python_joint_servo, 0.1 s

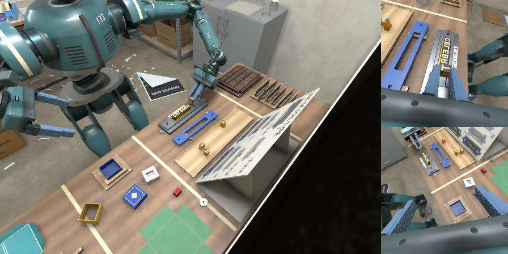R joints 31 64 2 126 -69 87 -20, 364 -221 1139, 24 70 -67, 94 -33 0, 110. L joints 58 77 -80 103 -43 57 -91, 387 244 923, 0 -81 -58, -100 0 -1, 17. Torso joints 412. Base. Camera 855 -267 1534, -44 47 -76, 73 69 0
right.servo_j([0.543, 1.122, 0.029, 2.204, -1.201, 1.515, -0.350])
right.gripper.move(0.110)
left.servo_j([1.017, 1.347, -1.397, 1.802, -0.743, 0.994, -1.588])
left.gripper.move(0.017)
torso.move(0.412)
base.move(0.000, 0.000, 0.000)

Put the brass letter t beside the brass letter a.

left.servo_j([1.011, 1.339, -1.399, 1.796, -0.744, 0.988, -1.595])
left.gripper.move(0.000)
